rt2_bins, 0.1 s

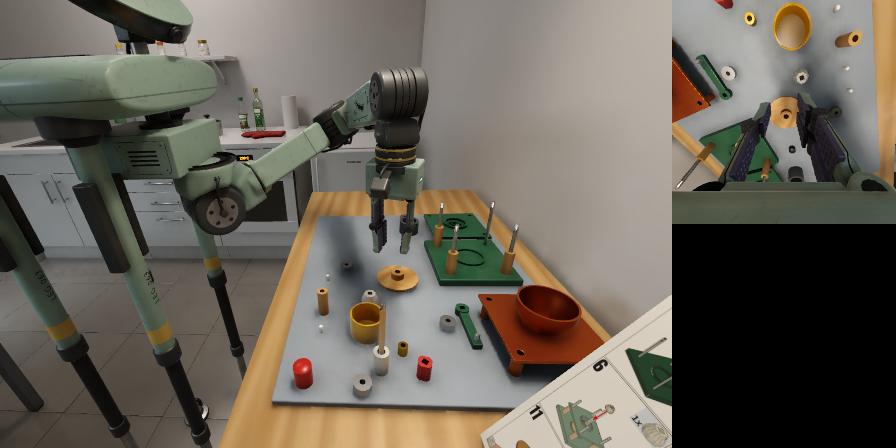R 612 -131 150, 1 0 -100, -92 39 -1, 34. Base. Camera 551 -617 429, -7 89 -45, 100 6 -4

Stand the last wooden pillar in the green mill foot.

0 109 123 123 128 128 128 184 128 128 128
